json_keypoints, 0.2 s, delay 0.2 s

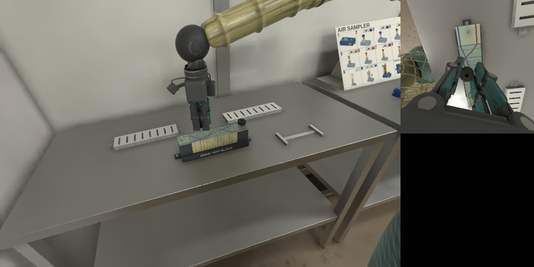R 622 237 125, 0 -1 -100, 91 -42 0, 25. Base. Camera 95 359 457, 80 -17 -57, -27 -96 -10
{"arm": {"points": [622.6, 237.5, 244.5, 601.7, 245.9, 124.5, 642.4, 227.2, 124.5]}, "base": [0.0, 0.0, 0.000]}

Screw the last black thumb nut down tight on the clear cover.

{"arm": {"points": [624.0, 248.7, 243.8, 614.4, 251.9, 123.8, 633.5, 245.2, 123.8]}, "base": [0.1, 0.0, 0.000]}
